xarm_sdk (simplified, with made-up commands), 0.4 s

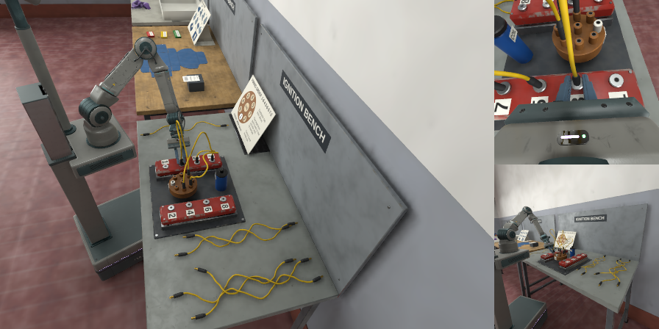R 334 -304 99, -26 -70 -66, -94 35 0, 21. Base. Camera -128 -1338 1210, 47 53 -71, 80 -59 9
arm.set_servo_cartesian([333.9, -304.5, 98.8, 179.8, -48.4, -110.2])
arm.set_gripper_position(162)
base.move(0.0, 0.0, 0.0)

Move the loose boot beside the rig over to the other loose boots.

arm.set_servo_cartesian([335.1, -299.4, 104.7, 179.9, -48.3, -110.2])
arm.set_gripper_position(182)
